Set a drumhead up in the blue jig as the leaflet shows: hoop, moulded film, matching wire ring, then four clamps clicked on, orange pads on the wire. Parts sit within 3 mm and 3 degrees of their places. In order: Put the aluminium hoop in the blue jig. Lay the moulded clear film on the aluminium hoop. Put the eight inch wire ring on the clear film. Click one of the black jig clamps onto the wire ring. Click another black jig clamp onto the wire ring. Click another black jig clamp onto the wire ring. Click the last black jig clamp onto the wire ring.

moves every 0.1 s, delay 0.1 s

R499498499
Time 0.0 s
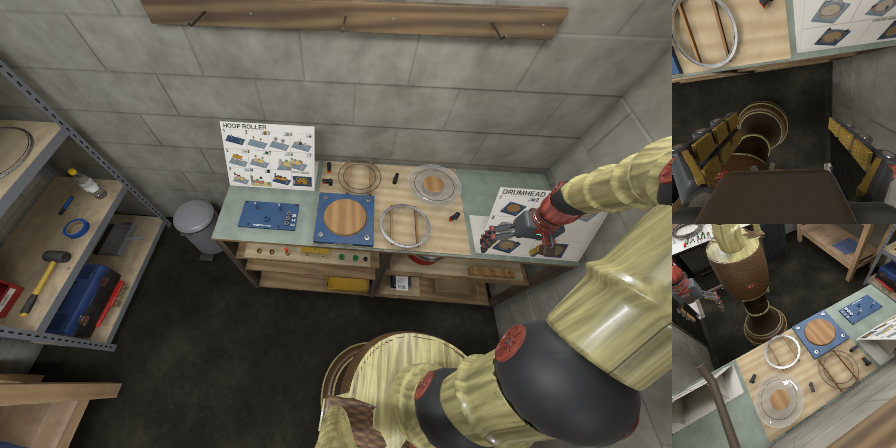C560 R628690336499600500598501482132e583544281

B502502500
B506508500
B512515500
B519523500
B525530500
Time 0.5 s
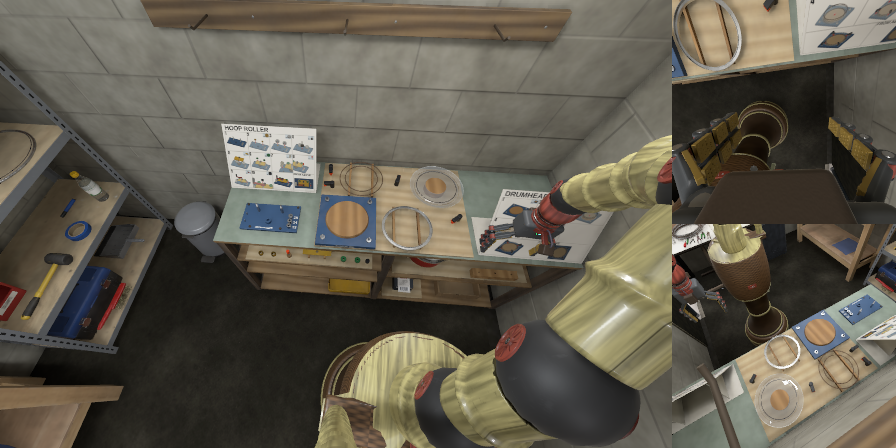C560 R627691337499600500598501482132e583545282

B529536500
B533540500
B537544500
B539547501
B539548501
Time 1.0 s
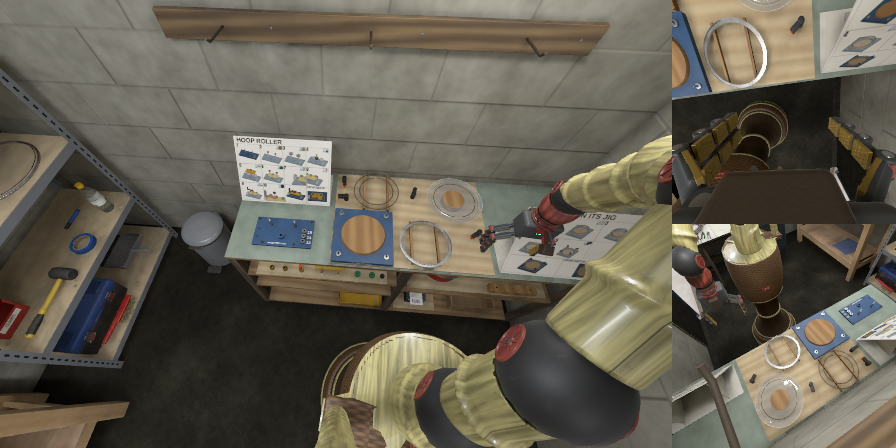C560 R628691337499600500598501482132e583545282

B539548500
B538546500
B536543500
B533539500
B528534500
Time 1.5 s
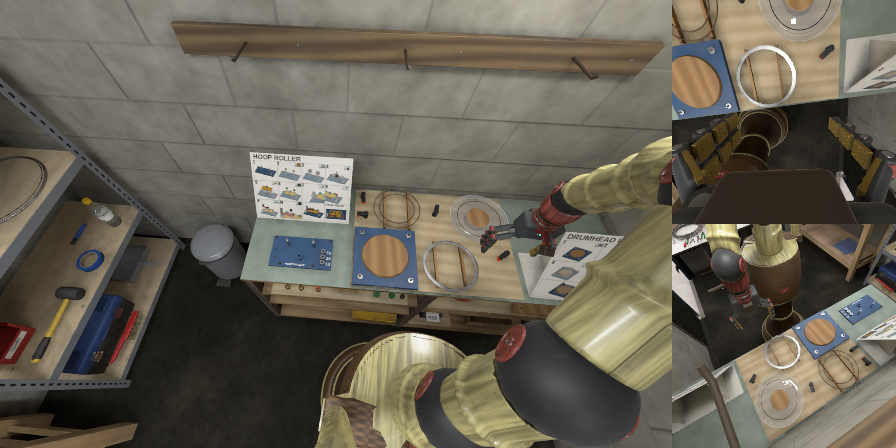C560 R628690336499600500598500482132e585544278

B522528500
B517521500
B511513500
hold
hold
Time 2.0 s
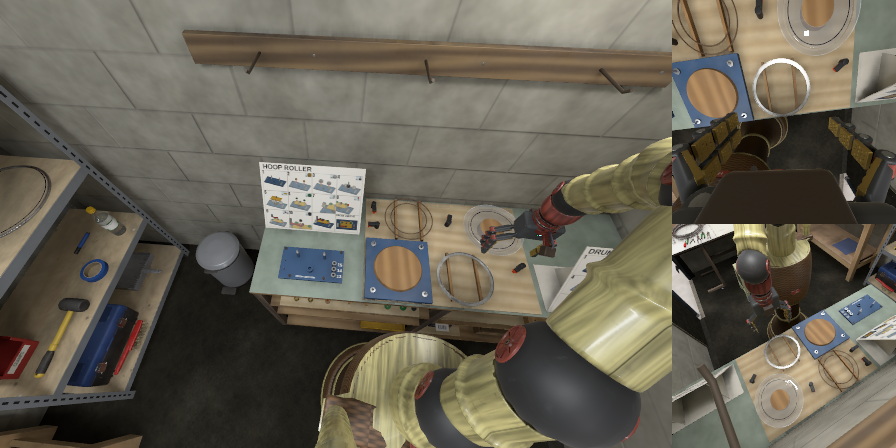C560 R629690335500600500598500482132e584544279

hold
hold
hold
hold
hold
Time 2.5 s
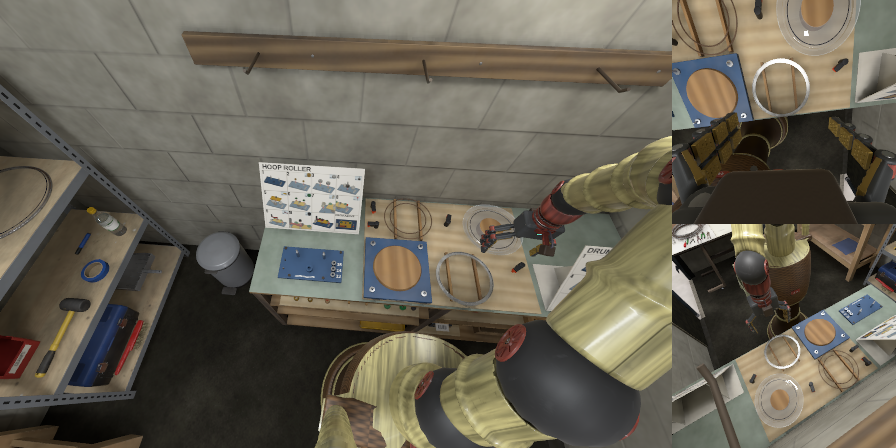C560 R628690336499600500598501482132e583544281

hold
hold
R504507499500500500460
R509517500500499500460
R515530500500498500460
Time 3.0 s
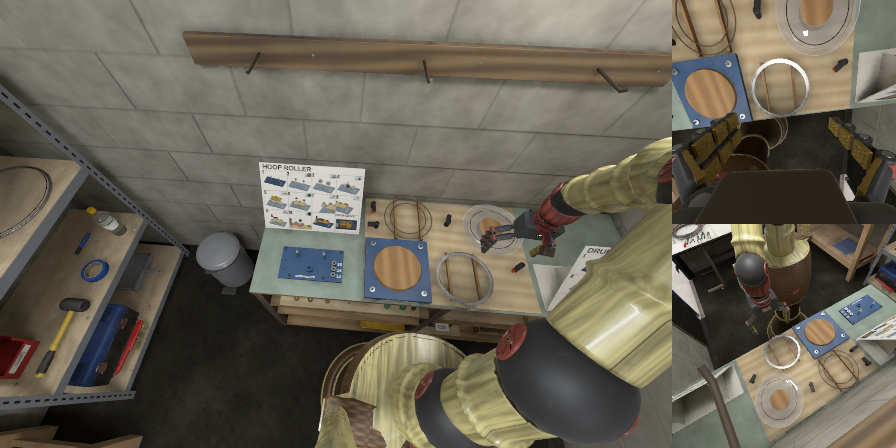C560 R630693337499600500598501482132e584545282

R520537500
R522542499501498499500
R523543499501498499460
R522543499501497499460
R522543500501497498460
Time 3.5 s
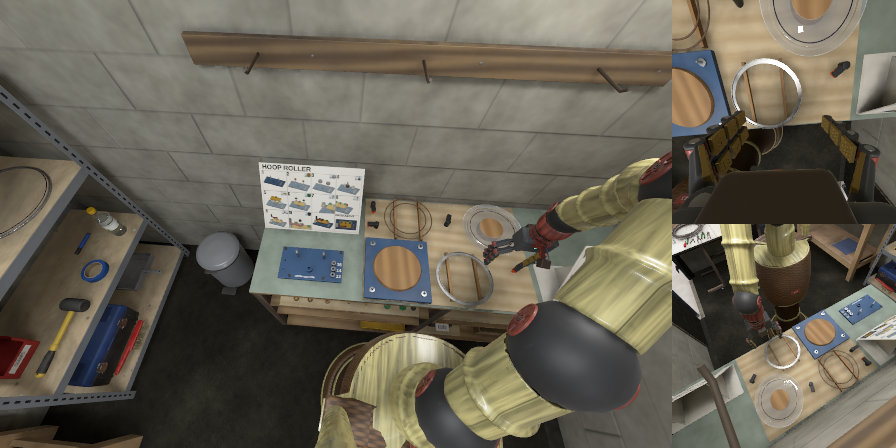C560 R641715337498600500599501485111e598559291

R520545499500497498460
R517545499500498499460
R513544500501498499460
R508541499501498499460
R503533499501499499465
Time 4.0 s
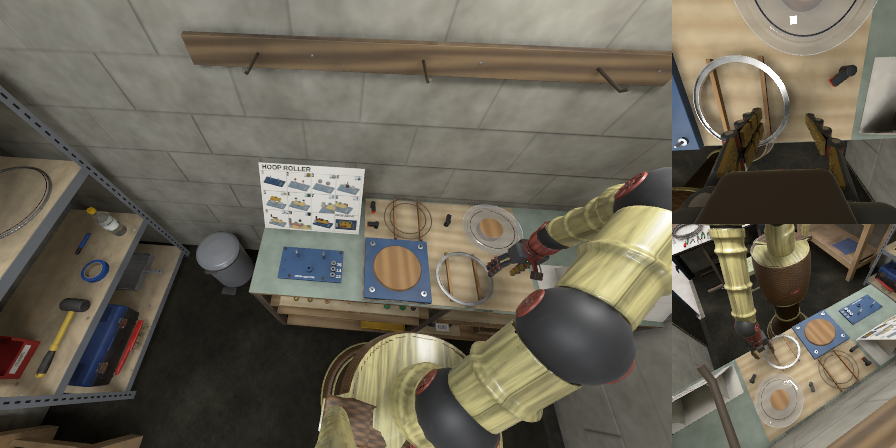C560 R650739337499600499599501490065e611578299

R500524499
R500512500
R499505499
hold
hold
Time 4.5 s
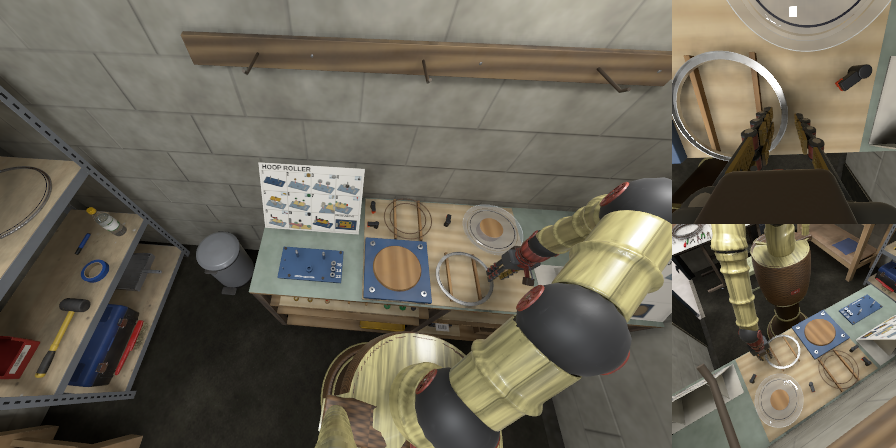C560 R651749337500600500600500490034e615587302

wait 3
R498497499
hold
R498497499
hold
hold
R499505499
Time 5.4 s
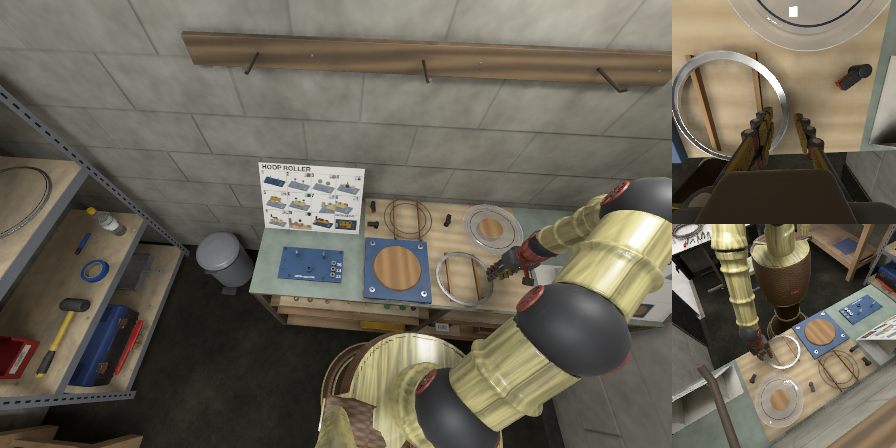C560 R651749337500600500600500490034e615587302

R500511500
R500514500
R500512500
R498510499500499499500
R499506499500499499472
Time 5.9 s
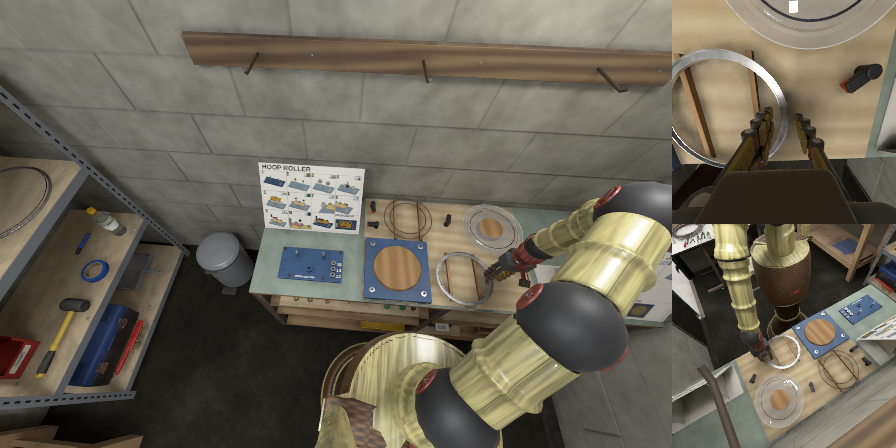C560 R651755337500600500600500490034e617593304

R499503499
hold
hold
R499498500500500500467
hold
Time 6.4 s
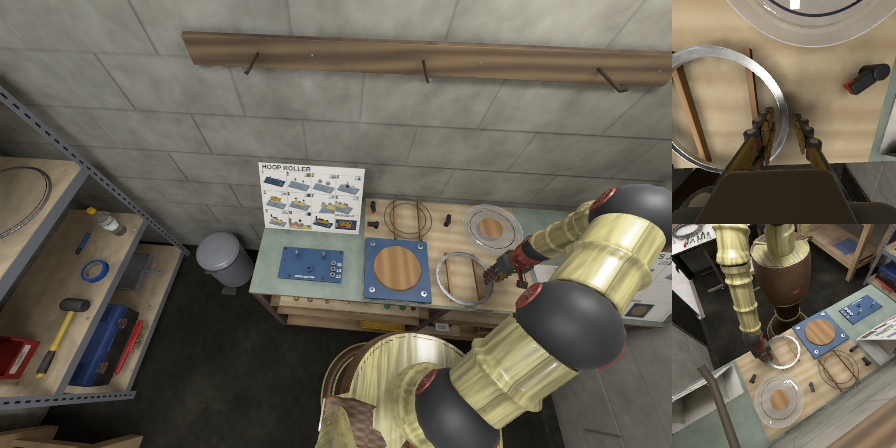C560 R651757337500600500600500491027e617594304

hold
R499498499
hold
hold
hold
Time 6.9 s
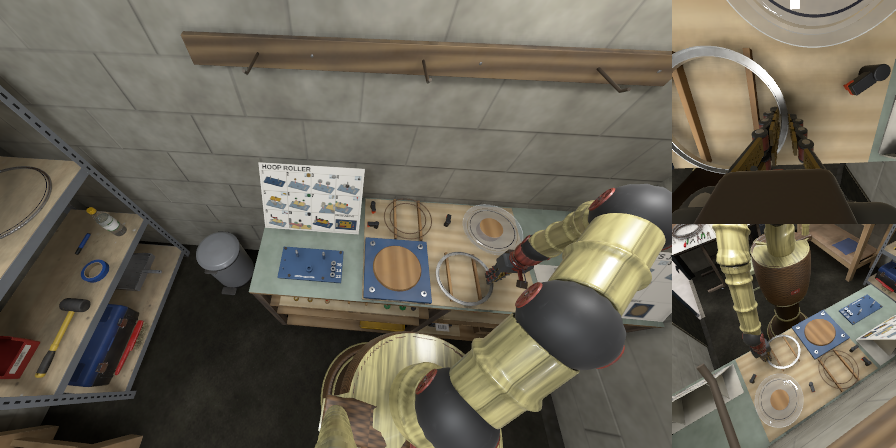C560 R651757337500600500600500491014e617594304

hold
R499491499
R497482499
R489472501
R477468503
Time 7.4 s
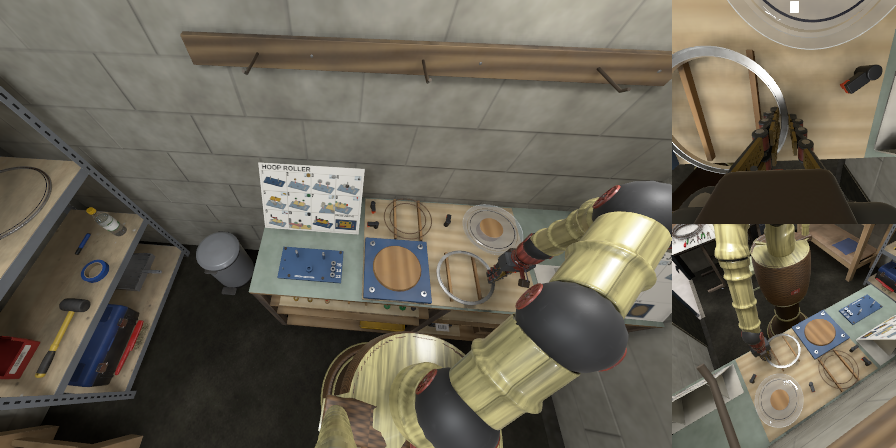C560 R650753337500600500600500491014e616591304

R462473506
R450483507
R445493508
R444497508
R444499508
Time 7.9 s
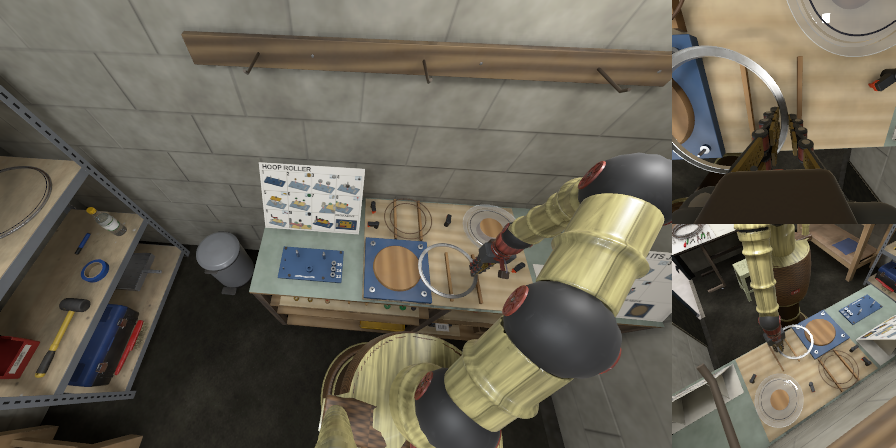C560 R628743341501600499600499491014e602579306

R443499508501500501500
R443499508
R444499508
R448501507
R454503506
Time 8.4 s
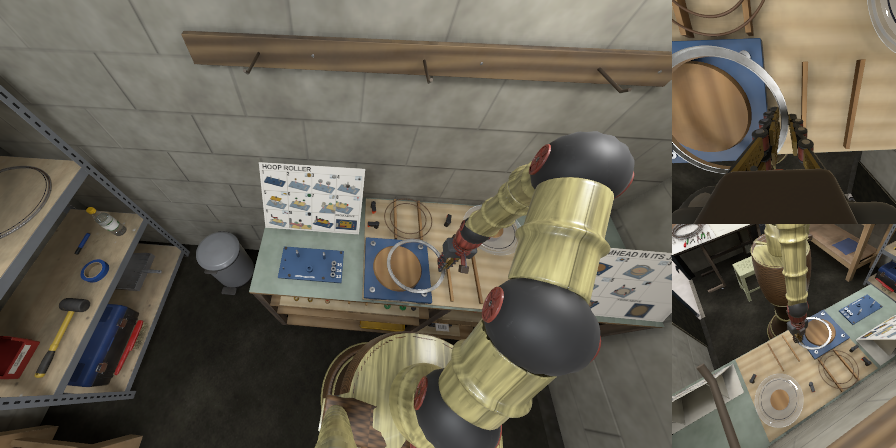C560 R596744346502600500600498491014e581576314

R466507504
R479510503
R491509501
R498504500
R500500499
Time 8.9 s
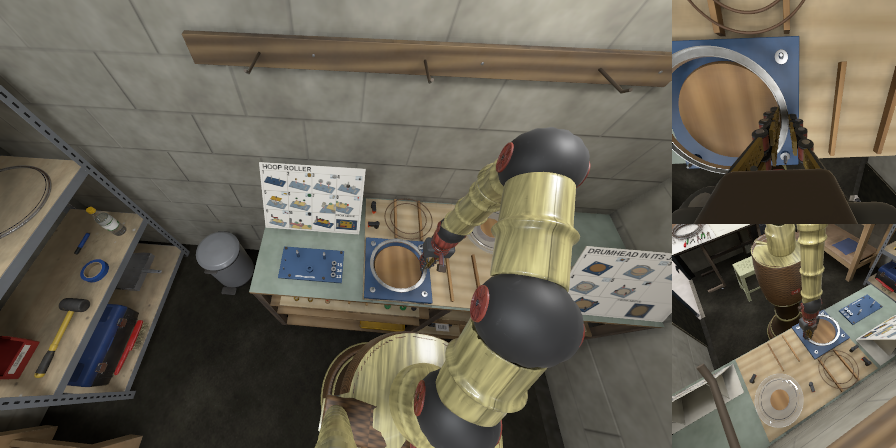C560 R586748347501600500600499491014e576578318

R500499499
hold
hold
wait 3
R501499499
hold
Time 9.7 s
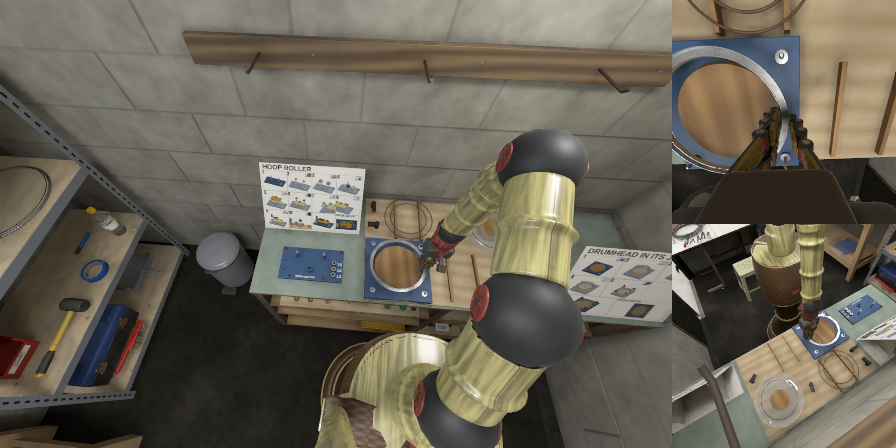C560 R586748347501600500600499491014e575579319

R501499499
hold
hold
R501502497500500499500
R501506497500500497500e497508508
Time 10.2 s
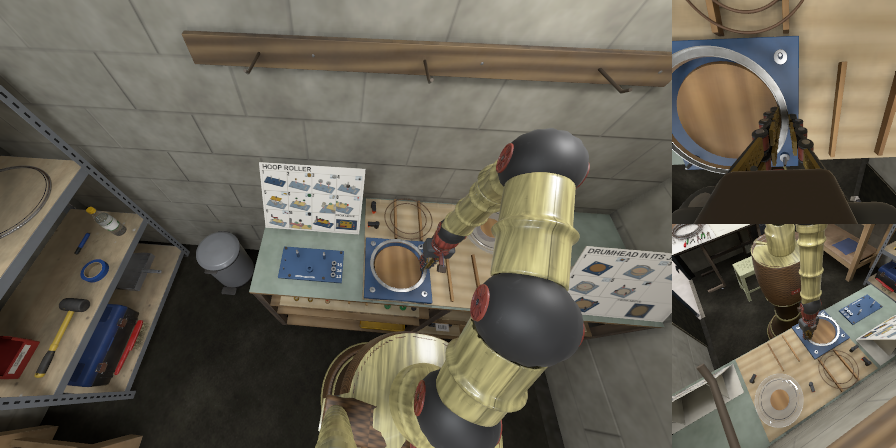C560 R586749347501600500600499491014e576579319

R500506498500500497500e497509507
R499505499500500498500e496508506
R500504498500500499500
R500503498500500499500
R500502498
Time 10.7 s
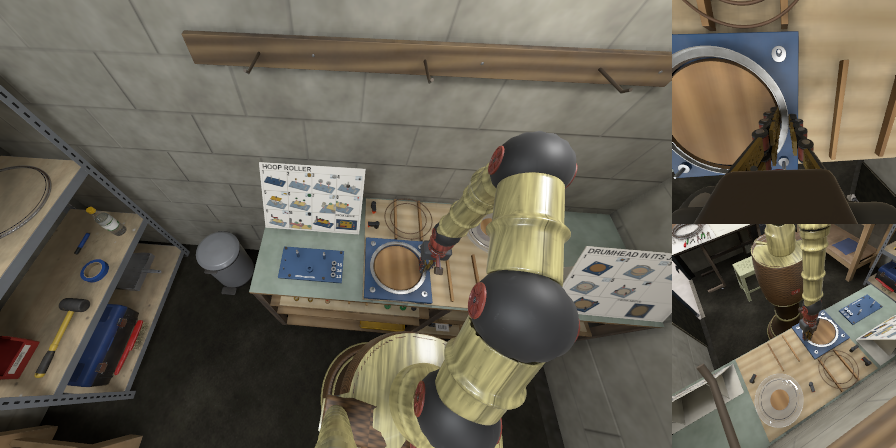C560 R586752347505600500599495491014e575582320

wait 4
R500498499500500500510
R500498499500500500512
R500498499
hold
hold
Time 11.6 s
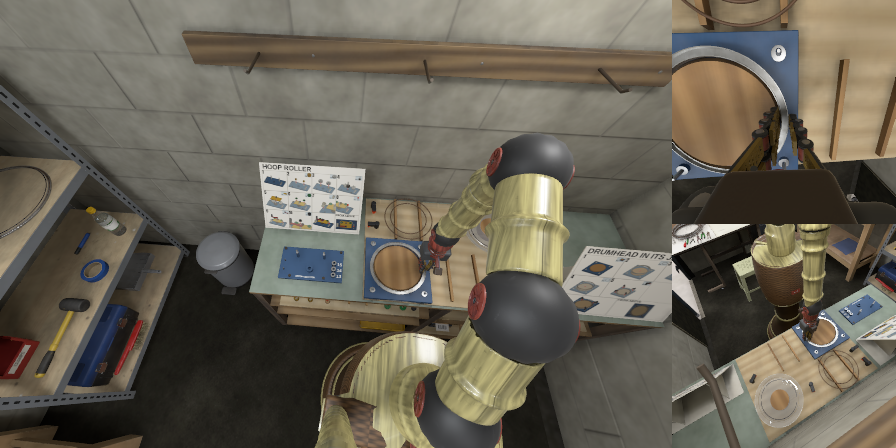C560 R586753347505600499599494491014e574583320

hold
hold
hold
hold
R501487500500500499496
R503477502500499498500
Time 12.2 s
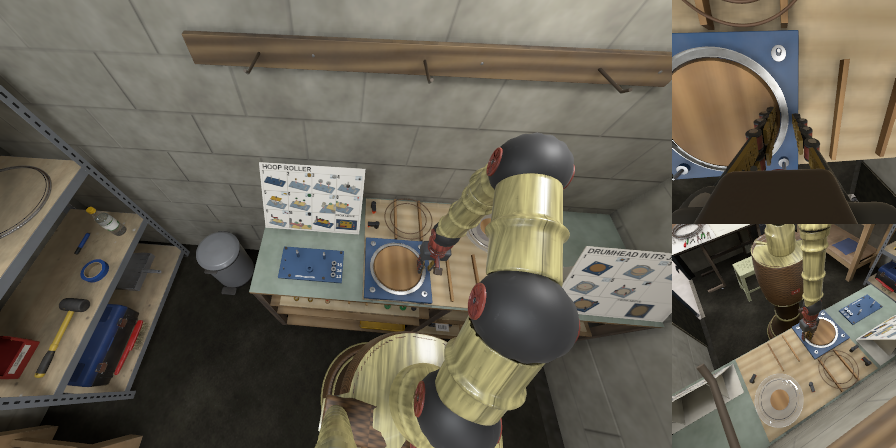C560 R586752347505600499599494491026e574583320

R509477508500497493500
R516485513499496487500
R520487518499495483500
R524491522500494479500
R530498526500493473500
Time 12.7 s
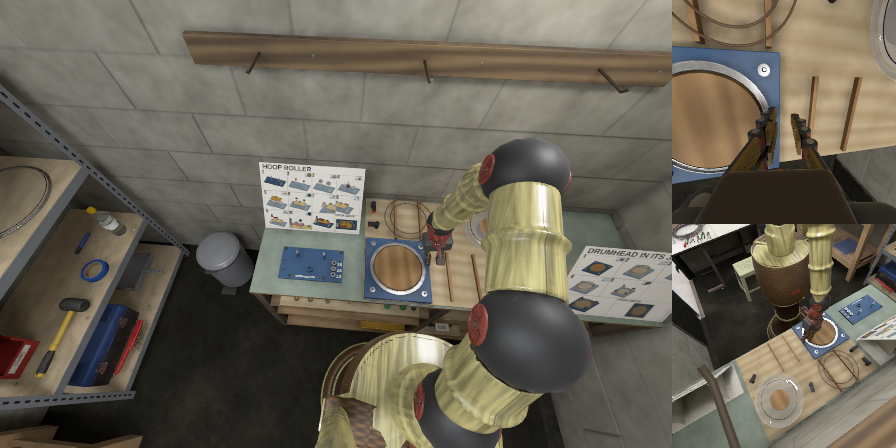C560 R594743353525597499597475498022e568579314

R533503529501491469500
R532504530503490468500
R531504530505490468500
R532505529506490468500
R534506529506490469500
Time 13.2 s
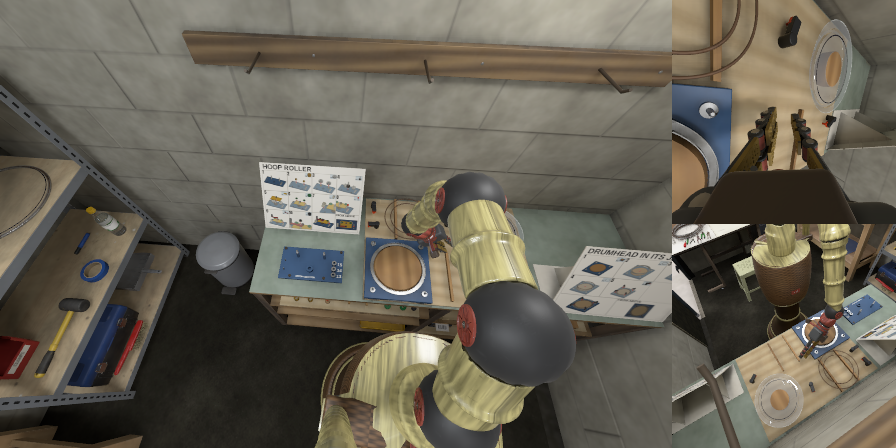C560 R613746370575566511565425510022e557606317

R535507529507491471500
R533508524506493478500
R528508515504495488500
R520504508502497495500
R510501502
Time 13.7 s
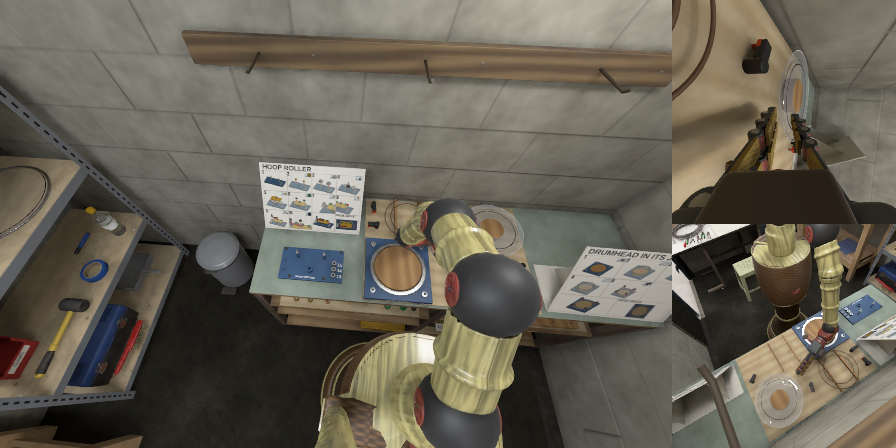C560 R628750381590538522537408510022e560628321

R503500499
R501499499
hold
hold
R501499499
hold
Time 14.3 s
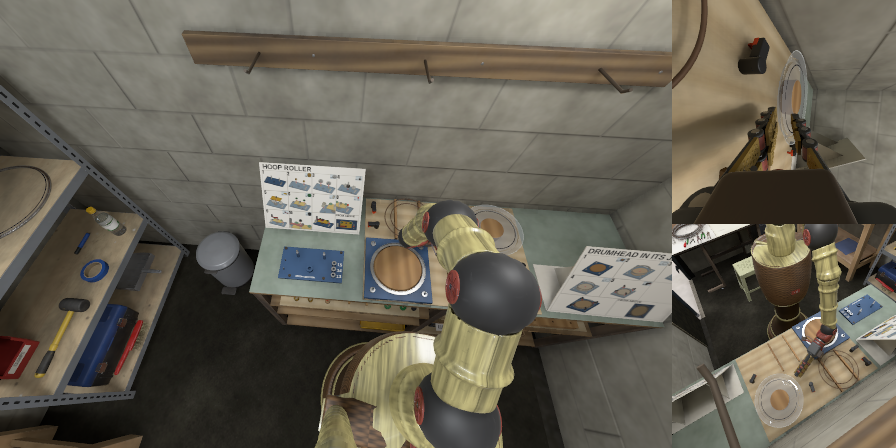C560 R629751381590538523537407510022e560629322

hold
R501499499
R506503500
R511506501
R514508501
R515506502
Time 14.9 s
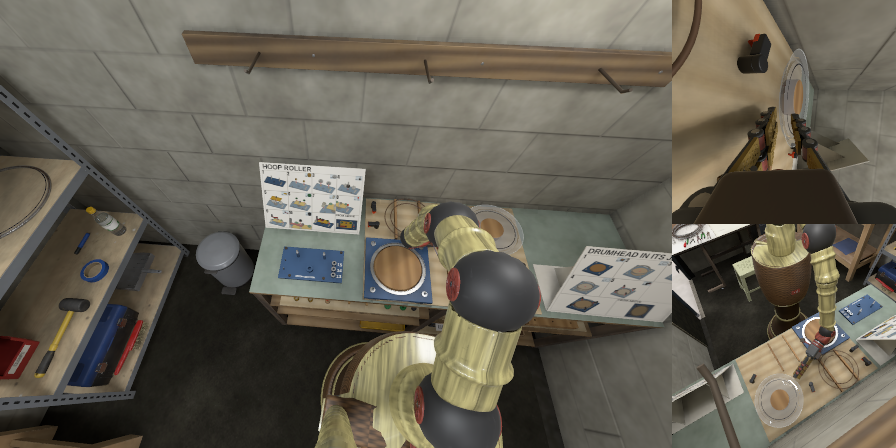C560 R632753382590538523537407510022e562631322

R512504501
R508502501501500500500
R505500500
hold
hold
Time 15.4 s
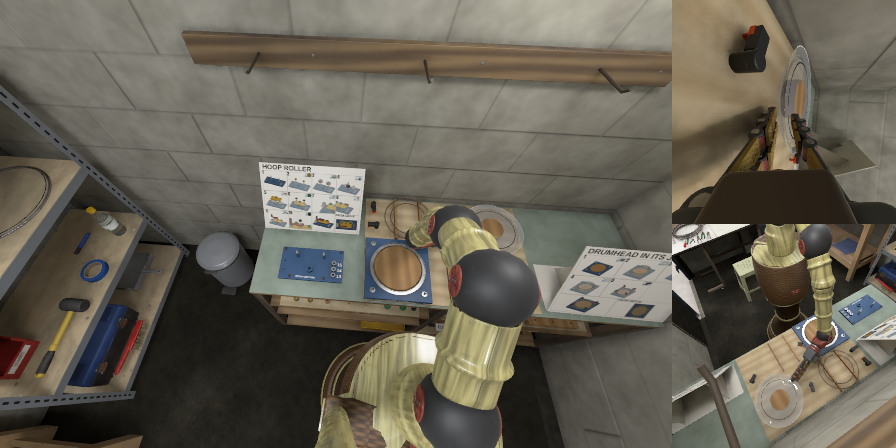C560 R637755383590538523536407509022e565635322

R500499499500500501478
hold
R500499499500500500500
hold
R500498499
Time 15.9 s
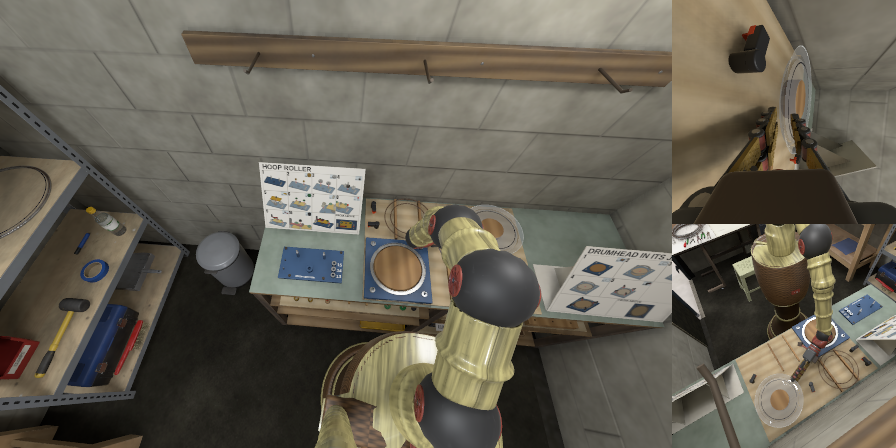C560 R637755383590538523537408509019e565634322

hold
hold
hold
hold
hold
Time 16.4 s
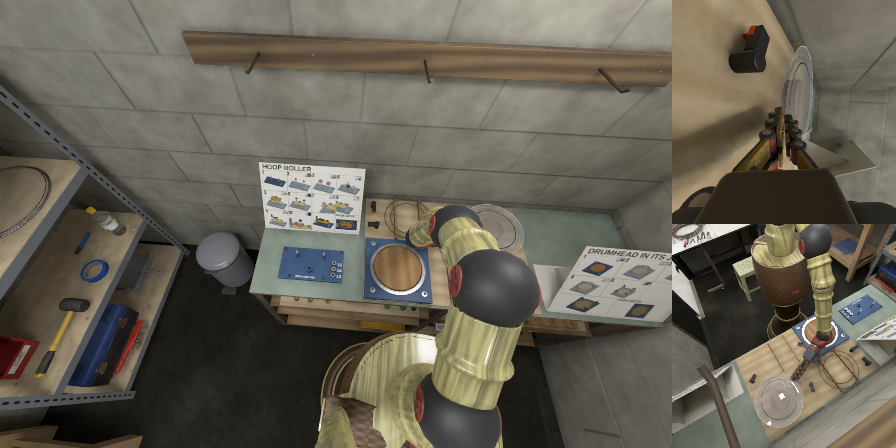C560 R637755383590538523537408509000e565634322

hold
hold
R500491499
R500484499
R498478498
R495474496
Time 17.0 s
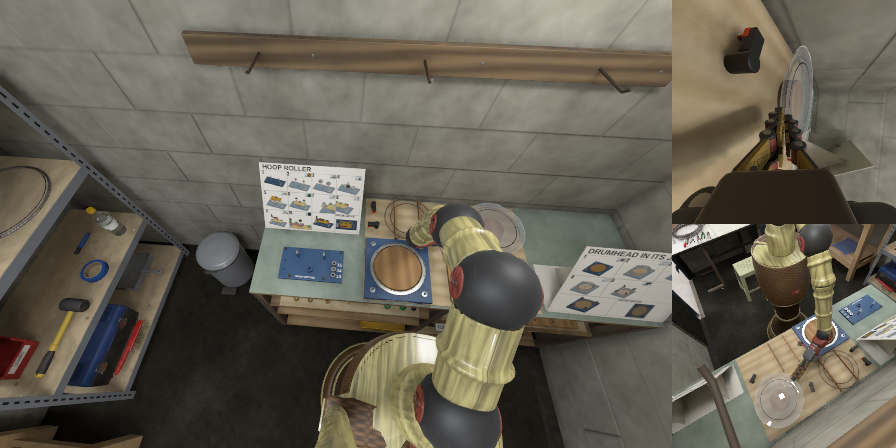C560 R636752383590538523537408509000e565631321

R484468493
R472467489
R460475484
R454485481
R451492480
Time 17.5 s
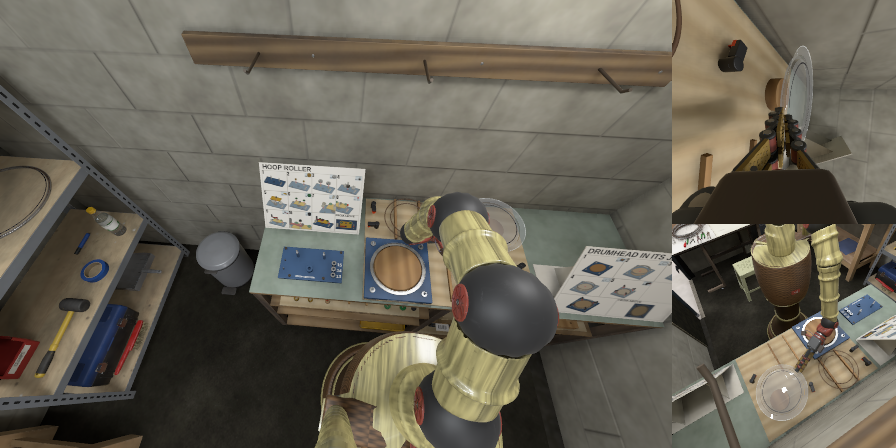C560 R625738378589539524538408509000e558616318

R450495480499501500500
R450496479
R451496479
R451496479
R450497479
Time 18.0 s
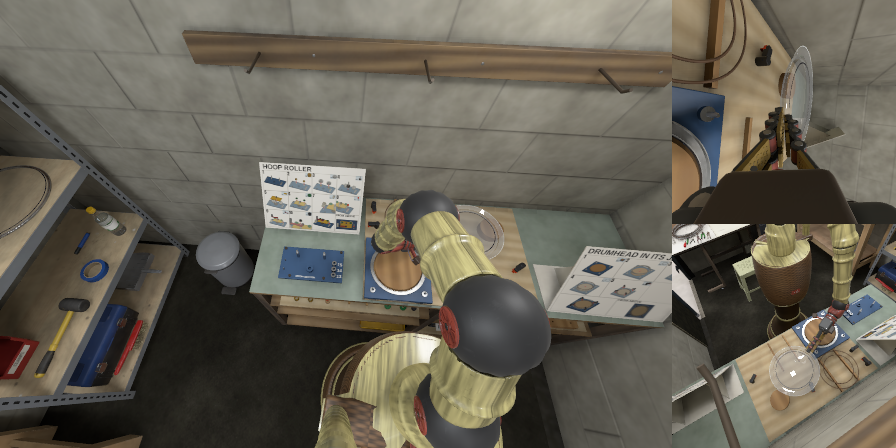C560 R596735367589539523537408510000e537610314

R450496480
R451496479
R451496479499500501500
R450496480
R450496480
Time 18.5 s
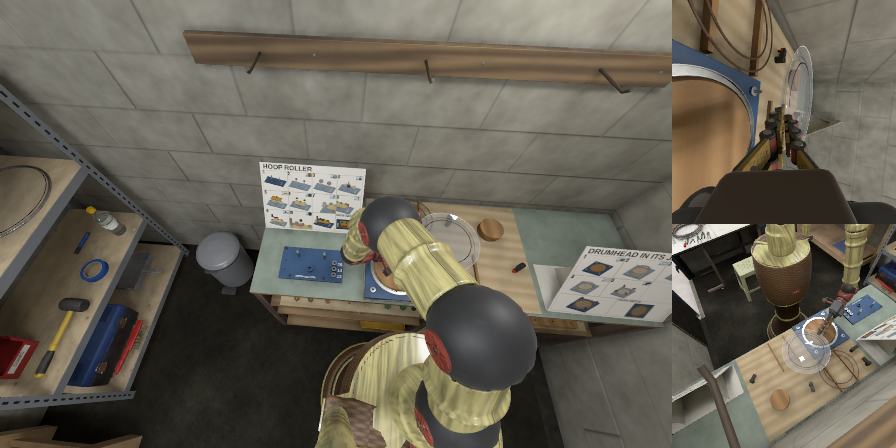C560 R572734357589539523538408511000e522608309

R450497480
R451497480
R451496480
R455497481
R461499484
